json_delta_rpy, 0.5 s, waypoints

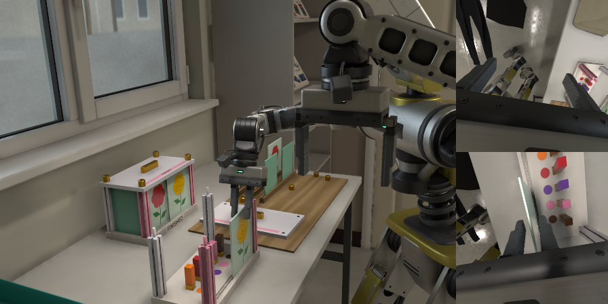R 415 -143 167, 16 21 -97, 79 -62 0, 23. L 380 301 413, 0 0 -100, 71 -71 0, 110. Base. Camera 686 859 626, -23 -93 -28, -97 25 -4

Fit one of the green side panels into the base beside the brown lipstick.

{"right": {"position": {"x": -18.1, "y": -30.0, "z": 53.7}}, "left": {"position": {"x": 0.0, "y": -0.3, "z": -0.1}}, "base": {"forward": -0.5, "left": 0.0, "turn_left": 0.0}}
